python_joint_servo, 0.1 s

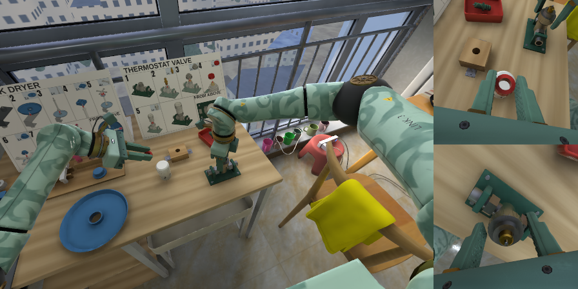R joints 90 29 -107 85 -120 82 -20, 521 -160 77, 1 -1 -100, 81 -58 1, 54. L joints 49 22 -34 76 105 -88 148, 574 78 140, 11 -76 -64, -99 -15 0, 25. Torso joints 320. Camera 149 -23 595, 64 -20 -74, -29 -96 0
right.servo_j([1.564, 0.509, -1.859, 1.479, -2.092, 1.431, -0.349])
right.gripper.move(0.054)
left.servo_j([0.862, 0.379, -0.596, 1.328, 1.840, -1.532, 2.580])
left.gripper.move(0.025)
torso.move(0.320)

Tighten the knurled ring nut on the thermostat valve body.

right.servo_j([1.600, 0.502, -1.914, 1.481, -2.039, 1.381, -0.808])
left.gripper.move(0.000)
